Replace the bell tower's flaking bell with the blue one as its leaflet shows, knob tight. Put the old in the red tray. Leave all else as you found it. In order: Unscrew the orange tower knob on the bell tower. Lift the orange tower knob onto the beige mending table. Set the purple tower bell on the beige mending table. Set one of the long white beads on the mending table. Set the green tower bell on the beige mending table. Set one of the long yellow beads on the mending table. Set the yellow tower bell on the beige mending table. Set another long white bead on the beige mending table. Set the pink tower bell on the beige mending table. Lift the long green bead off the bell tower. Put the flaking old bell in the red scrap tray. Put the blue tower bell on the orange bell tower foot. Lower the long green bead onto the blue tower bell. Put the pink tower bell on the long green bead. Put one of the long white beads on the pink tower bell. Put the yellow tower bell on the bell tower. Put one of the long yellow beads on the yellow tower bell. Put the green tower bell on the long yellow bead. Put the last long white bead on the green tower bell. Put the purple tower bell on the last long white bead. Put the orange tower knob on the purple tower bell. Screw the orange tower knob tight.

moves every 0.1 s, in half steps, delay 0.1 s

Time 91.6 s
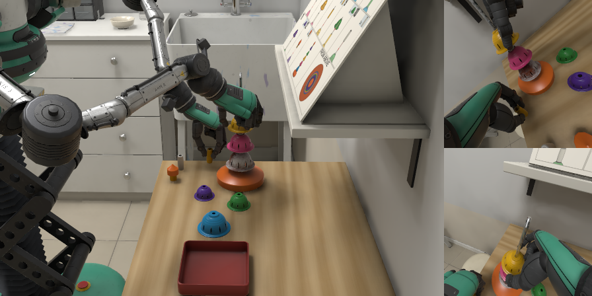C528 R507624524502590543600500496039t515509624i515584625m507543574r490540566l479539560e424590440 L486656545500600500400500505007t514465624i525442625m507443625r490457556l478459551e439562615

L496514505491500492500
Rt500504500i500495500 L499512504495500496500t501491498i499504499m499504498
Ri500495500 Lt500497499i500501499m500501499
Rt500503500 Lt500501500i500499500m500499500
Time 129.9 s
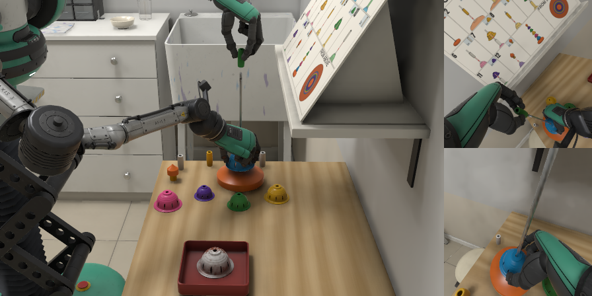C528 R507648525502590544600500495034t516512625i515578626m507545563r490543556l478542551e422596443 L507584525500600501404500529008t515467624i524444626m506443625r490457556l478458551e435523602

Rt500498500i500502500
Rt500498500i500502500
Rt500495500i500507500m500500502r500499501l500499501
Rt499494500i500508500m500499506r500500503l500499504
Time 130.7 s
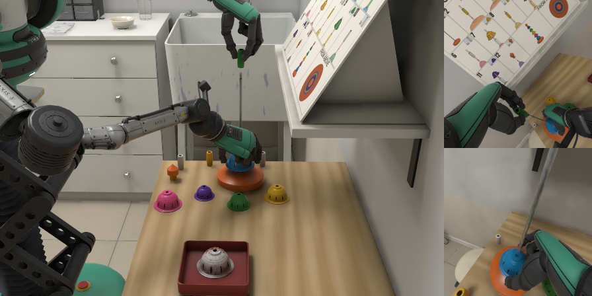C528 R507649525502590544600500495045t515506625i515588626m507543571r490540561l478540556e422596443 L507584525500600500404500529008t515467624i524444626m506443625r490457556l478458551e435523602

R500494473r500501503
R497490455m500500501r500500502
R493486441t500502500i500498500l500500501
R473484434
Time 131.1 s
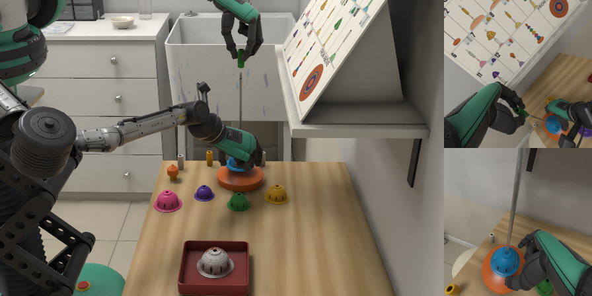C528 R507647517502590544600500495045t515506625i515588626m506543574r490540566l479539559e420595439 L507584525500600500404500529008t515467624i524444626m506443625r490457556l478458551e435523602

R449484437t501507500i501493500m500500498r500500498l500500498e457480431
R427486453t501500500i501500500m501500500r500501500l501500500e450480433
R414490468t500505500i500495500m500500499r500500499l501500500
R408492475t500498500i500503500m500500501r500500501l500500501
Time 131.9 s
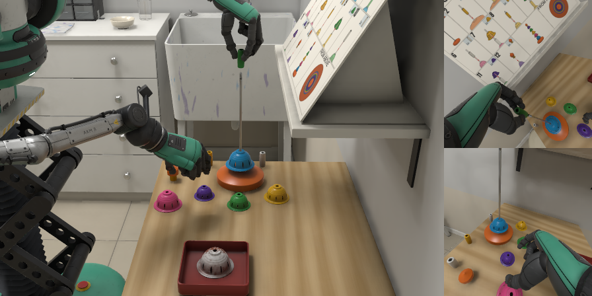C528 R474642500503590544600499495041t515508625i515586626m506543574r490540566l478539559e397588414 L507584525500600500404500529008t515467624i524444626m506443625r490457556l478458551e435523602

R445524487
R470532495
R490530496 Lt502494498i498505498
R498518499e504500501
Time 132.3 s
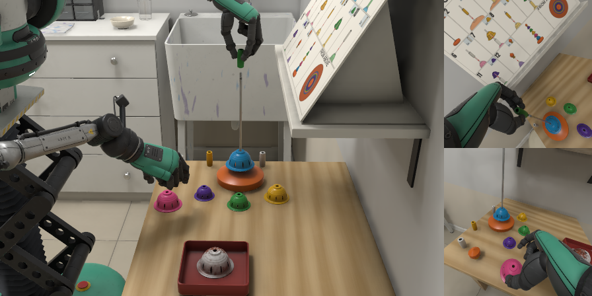C528 R464648497502590544600500495042t515508625i515586626m506543574r490540566l478539559e389586409 L507584525500600500404500529008t515467624i524444626m506443625r490457556l478458551e435523602

R500506500
hold
hold
L499506502495500496500
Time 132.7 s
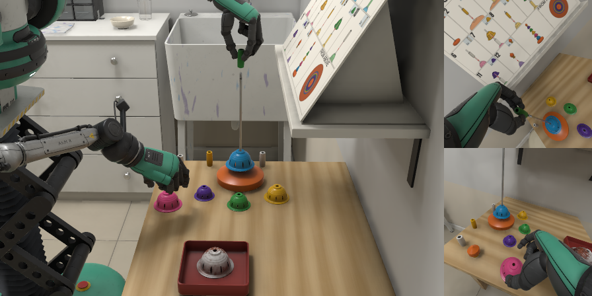C528 R464649497502590544600500495042t515508625i515586626m506543574r490540566l478539559e389586409 L507584525500600500404500529008t515467624i523444625m506443625r490457556l478458551e435523602

L499514502491500495500
L499516502493500496500
L499512502495500496500
L497510500
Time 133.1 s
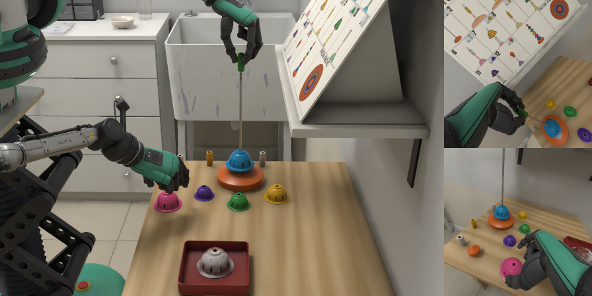C528 R464649497502590544600500495042t515508625i515586626m506543574r490540566l478539559e389586409 L507587525503600496404504529008t515467624i523444625m506443625r490457556l478458551e435524604

L500508500
L500508500t500494499m501501500
L500508500
hold
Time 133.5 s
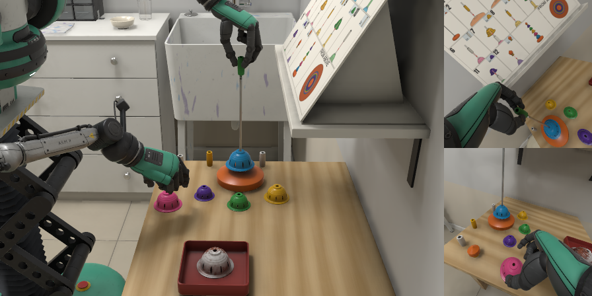C528 R464649497502590544600500495042t515508625i515586626m506543574r490540566l478539559e389586409 L507588525504600495405505529009t515467624i523444625m506443625r490457556l478458551e435525605

hold
hold
R499510502 L500514500
R499524502 L500532500499500502500
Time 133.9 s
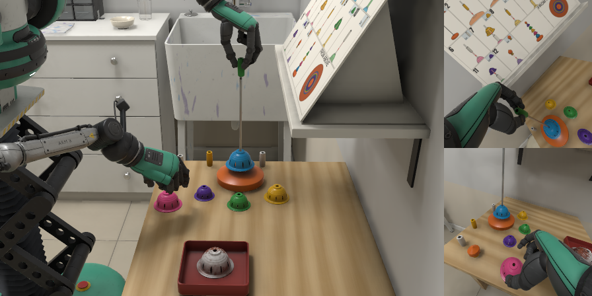C528 R464649497502590544600500495042t515508625i515586626m506543574r490540566l478539559e389586409 L507589525504600495405505529009t514467624i523444625m507443625r490457556l478458551e436525605

R497536500 L500546500493500505500
R498544499 L500552503486502507500e505524515
R499540502 L502554504475502510500
R499528502498498499500t500502500i500498500 L503552505468502515500
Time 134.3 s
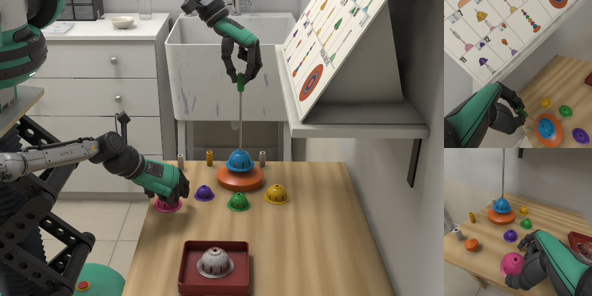C528 R464657497502590544600500496042t515508625i515586626m506543574r490540566l478539559e389589411 L507599525500599488405503530009t514467624i523444625m507443625r490457556l478458551e437529606

R498514499t500504500i500496500 L503552508466500515500
L503552505468500512500t502493498i500504499
R500500500t500504500i500496500 L500562503479500509500
Rt500503500i500496500 L500574500t502492498e510536495
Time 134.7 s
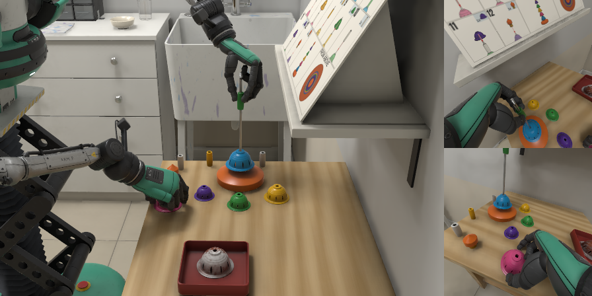C528 R464660497502590544600500496037t515511625i515582626m506543574r490540566l478539559e389591412 L507611525490593466404500530009t515467624i524444626m507443625r490457556l478458551e438541613

Rt500503500i500496500 L501586498i499505498m499503499e512530484
Rt500503500i500495500 L501590498
Rt500504500i500495500 L498578499t501491497
Rt500501500i500499500 L498560499t501490497
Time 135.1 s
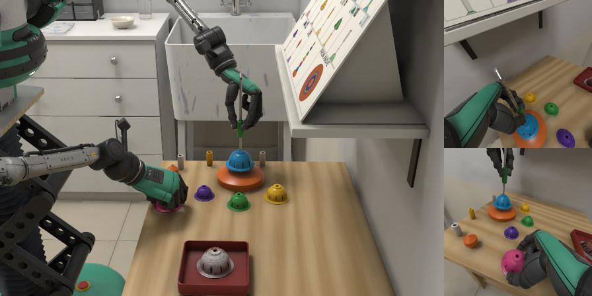C528 R464660497502590544600499496032t515514625i515578626m506543574r490540566l478539559e389591412 L507630525488593464405500530008t515467624i524444625m506443625r490457556l478458551e440549611

Rt500505499i500494499m500500499r500500499l501500499 L500540500
R498496499t501509499i501490499m500500497r500500497l501500497 L500524500t501493498i499504499
R500484500t501511498i501488498 L500512500500500500500t501498500i500501500m500501500
R503468500m500500497r500500497l501500497 Lt500501500i500499500m500499500
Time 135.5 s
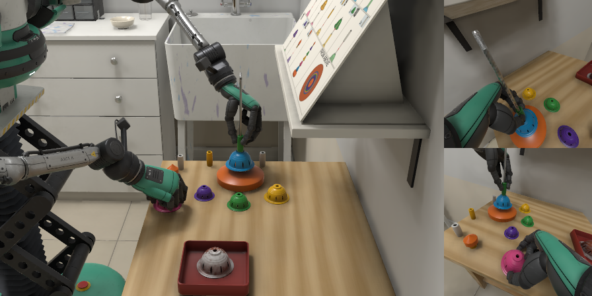C528 R464660497502590544600500496030t515515624i515577626m506543572r490540564l479539558e389591412 L507638525489593464404500530008t515467624i524444625m506443625r490457556l478458551e441555609

R503446503t500513498i501488498m500500497r500500497l501500497 Lt500501500m500498500
R508426507m500500497 Lt500502500i500498500m500497500
R522414517m500500497r500500497l500500498 Lt500502500i500497500m500497500
R535410527m500500497r500500497l500500498 L500498503t500506500i500493500m500493500r500501501l500501501
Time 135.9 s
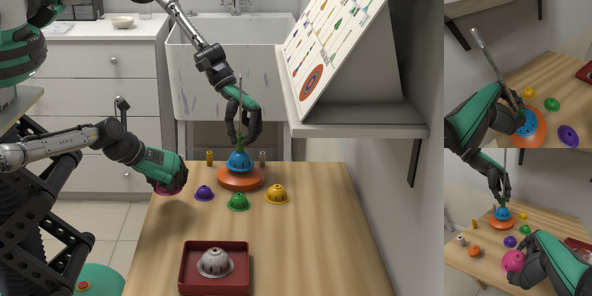C528 R465647498502590544600499496030t515515624i515576625m506544568r490540561l479539554e389587410 L507638525489593464405500530013t515469624i524442626m506440625r490457556l478458551e441555609

R539412534502502501500 L501496514i500491500m500493500r500501502
R541414535m500500497r500501498l500501498e552492519 L502492531t500503500r500502506l501502505e493488520
R542412537500500500500 L502488552r500501504l501501504e485486535
R544412535 L502486562501502498500m501499500r500501507l501502504e482488540
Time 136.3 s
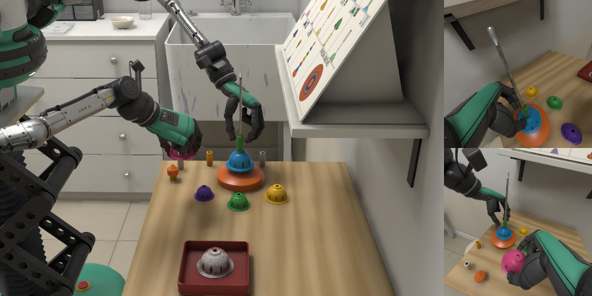C528 R473628506502590544600500496030t515515624i515576625m506544565r490540558l479540552e399585413 L507637530489593464405500530026t514474624i524434626m506433625r490459560l478460554e441554611

R542412537m500501498r499501499l500501499 L511490555505512497500i499499500l501500504e485498529
R541414535 L517498539509524492500e493512515
R542416534 L520510523514530491500r500500502l500500503
R545414534m500501500r500501499l500501500 L522508511515532489500
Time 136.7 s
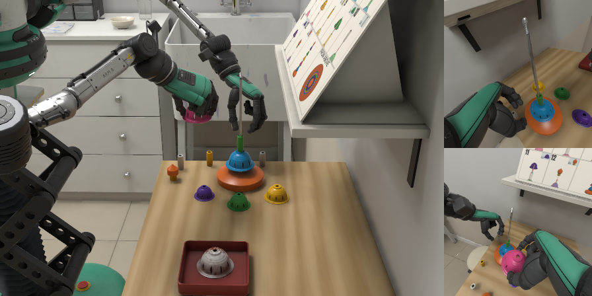C528 R483609513502590544600500496030t515515624i515576625m506545563r490541557l478541551e411582420 L510636541489595470409502541026t515474624i523433626m507433625r490459565l479461559e438554618

R544414535 L520512507515532489500l500500501
R544414535 L520512504515532489500
R551420533 L520512501515532489500
R559434530 L521512503513530488500
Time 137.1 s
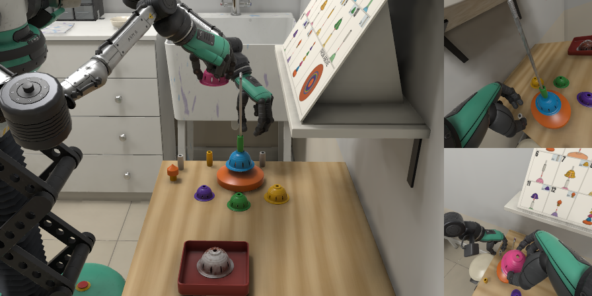C528 R492590521502590544600500496031t515515624i515576625m506545563r490542556l478542551e423577430 L514639542491598484421503562026t515474624i523432626m507433625r490460566l478461560e439561615

R565468520 L521514503513530488500
R562504508e521490531 L521518503515532489500
R538532502e507506514 L520526501515530489500
R514546499e496518499 L517532502512526489500
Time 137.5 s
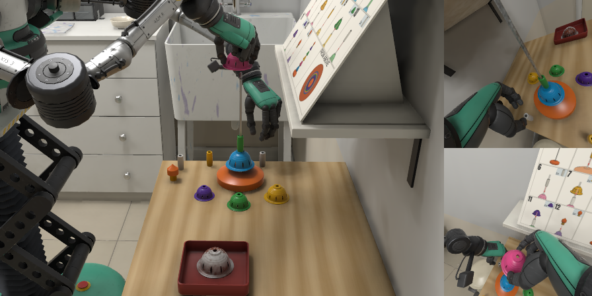C528 R506585525501590543600500497031t515515624i515576625m506545563r490542556l478542551e431573440 L519643544496600495438501579026t515474624i523432626m507433625r490460566l479461560e441567609

R501548498 L508536499507516492500
R498536499 L503532500
R497520500 L500518500
Rt502513498r500501499 L500506500
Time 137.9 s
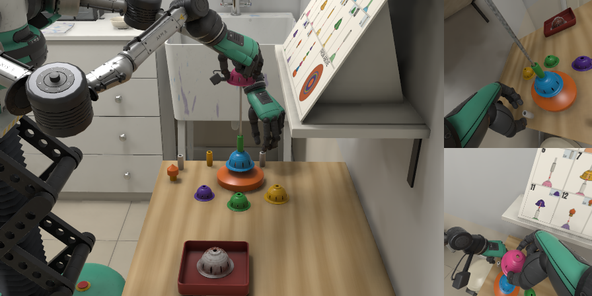C528 R507594525502590544600500496031t515515624i515576625m506545563r490542556l478542551e430576439 L521650544500600500446500584026t515474624i523432626m507433625r490460566l479461560e441573603

hold
hold
R499502502
R500506503
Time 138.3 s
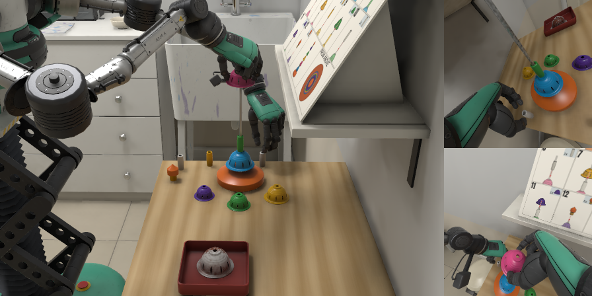C528 R506595525502590544600500496031t516515624i515576625m506545563r490543556l478542551e430577439 L521651544500600500446500584026t515474624i523432626m507433625r490460566l479461560e441574603

R500508503
R499506502
R500506500
R500506500
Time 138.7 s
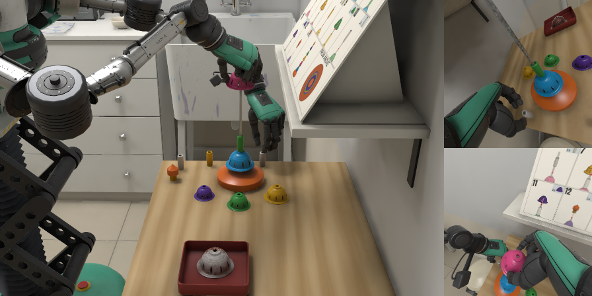C528 R506597525502590544600500496031t516515624i515576625m506545563r490543556l478542551e430578439 L521651544500600500446500584026t515474624i523432626m507433625r490460566l479461560e441574603

hold
hold
hold
R498506499t500513499
R497514500
